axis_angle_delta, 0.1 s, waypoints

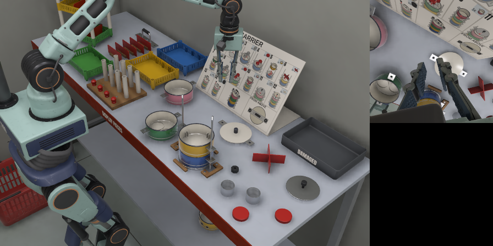R 603 -233 195, 1 1 -100, 69 -72 0, 26. Base. Camera -317 -1140 1011, 49 61 -63, 78 -63 0

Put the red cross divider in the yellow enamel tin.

position: -0.1 -0.1 0.0; rotation: -0.34 0.21 0.92 0.7
base: -0.8 -5.2 -0.1
